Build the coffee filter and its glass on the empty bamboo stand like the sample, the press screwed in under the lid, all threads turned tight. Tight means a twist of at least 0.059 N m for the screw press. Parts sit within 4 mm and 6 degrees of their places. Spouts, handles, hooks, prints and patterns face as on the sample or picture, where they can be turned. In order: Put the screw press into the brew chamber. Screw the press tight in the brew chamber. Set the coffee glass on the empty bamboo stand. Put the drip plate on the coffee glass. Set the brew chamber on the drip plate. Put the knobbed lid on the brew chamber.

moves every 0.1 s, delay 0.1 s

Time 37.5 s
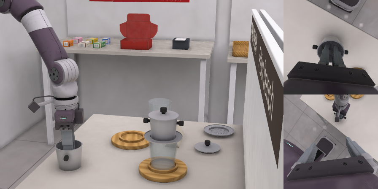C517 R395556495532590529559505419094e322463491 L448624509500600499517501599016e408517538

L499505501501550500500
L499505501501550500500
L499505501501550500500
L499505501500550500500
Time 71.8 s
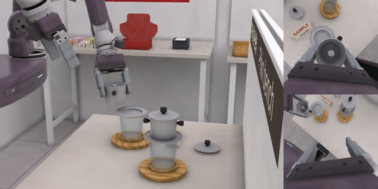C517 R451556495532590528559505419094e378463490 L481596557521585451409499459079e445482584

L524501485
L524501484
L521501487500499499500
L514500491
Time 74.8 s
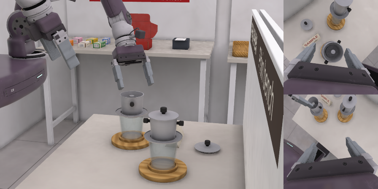C517 R451556495532590528559505419094e378463490 L500585551524584452410500456094e449479580

L549500486498494499460
L548507487498494498460
L547512487498493498476
L546515488498493498500
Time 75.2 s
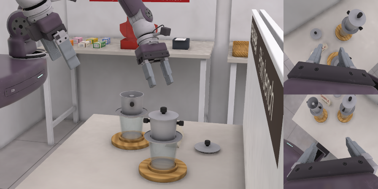C517 R451556495532590528559505419094e378463490 L521586545529583452415500448037e461487576

L542521489498494498500
L539527490498493498500
L535533491499493497500
L529538492499493497500
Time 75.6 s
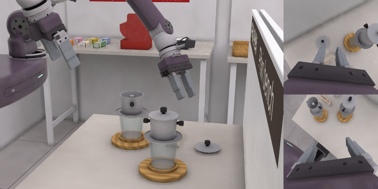C517 R451556495532590528559505419094e378463490 L540597540534582454420499440035e472503573

L523538494498494498500
L518534495498495498500
L513525497499496498500
L507515499
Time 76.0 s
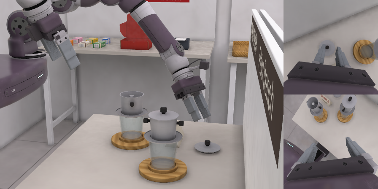C517 R451556495532590528559505419094e378463490 L549613537539580455425499434035e479518571

L503506499500499499500
hold
L499499500
hold
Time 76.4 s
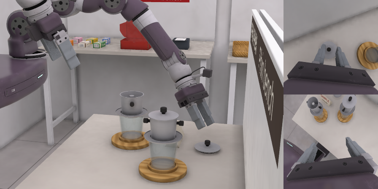C517 R451556495532590528559505419094e378463490 L551615537541580455426500433035e479520570

L499500500
L500503500
L501508499
L503516498
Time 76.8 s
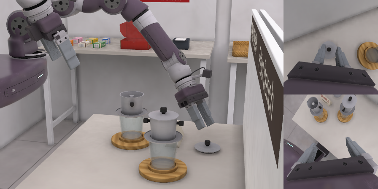C517 R451556495532590528559505419094e378463490 L551617537541580455426500433035e480522570

L504522497500499500500
L504522496
L504518496
L502513497500500499500
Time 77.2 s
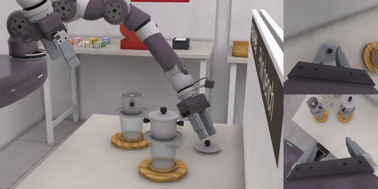C517 R452556495532590528559505419094e378463490 L553626535541580456427500432035e481531569

L501508498
L500504500
hold
hold
